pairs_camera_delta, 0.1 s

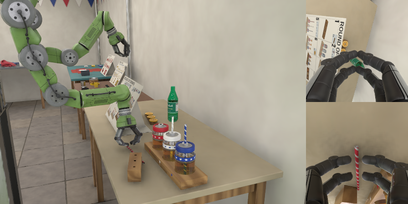R -112 211 1272, 15 99 -3, 90 -12 43, 18, tips 18 -17 131, 18 17 130, -18 17 130, -18 -17 130. L -173 -300 1663, 45 75 49, 71 -63 31, 0, tips 18 7 146, 18 -6 146, -18 -9 146, -18 4 146. Base. Camera 543, -1 -97 -25

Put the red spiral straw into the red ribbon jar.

R: position x=+0 y=+9 z=+3 rotation rx=+0.2 ry=+0.0 rz=-0.2 grip=-1 thumb thumb_x=+0 thumb_y=-1 thumb_z=+0 index index_x=+0 index_y=+0 index_z=+0 middle middle_x=+0 middle_y=-1 middle_z=+0 ring ring_x=+0 ring_y=+0 ring_z=+0 | L: position x=+0 y=+0 z=+0 thumb thumb_x=+0 thumb_y=-2 thumb_z=-1 index index_x=+0 index_y=+3 index_z=-2 middle middle_x=+0 middle_y=+3 middle_z=-1 ring ring_x=+0 ring_y=-3 ring_z=-2 | base forward=+0 left=+0 turn_left=+0.0
